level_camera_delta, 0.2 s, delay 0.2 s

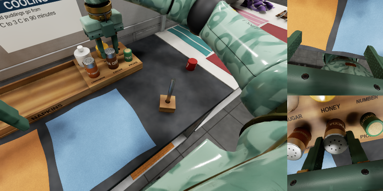R -121 287 396, 0 100 -1, 82 1 57, 39. L -255 205 55, 0 100 0, 82 0 57, 110. Base. Head -34 54. Camera 386, 0 81 58, 100 0 0

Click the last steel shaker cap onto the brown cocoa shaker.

R500502500500500500463 L500500500 B500500500
